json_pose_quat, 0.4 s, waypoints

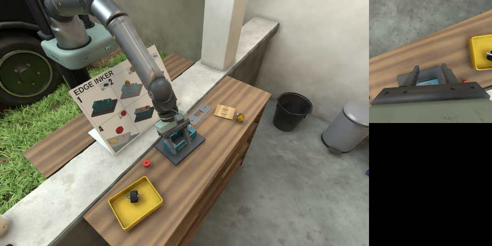R 808 -119 108, 44 -9 -89, -28 -96 -4, 56. Base. Camera 1079 -460 732, -40 53 -75, 80 60 0
{"arm": {"position": [0.808, -0.119, 0.108], "rotation": [0.014, 0.963, -0.140, 0.229], "gripper": 0.056}, "base": [0.000, 0.000, 0.000]}

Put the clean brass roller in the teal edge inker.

{"arm": {"position": [0.855, 0.030, 0.106], "rotation": [-0.017, 0.957, 0.043, 0.285]}}
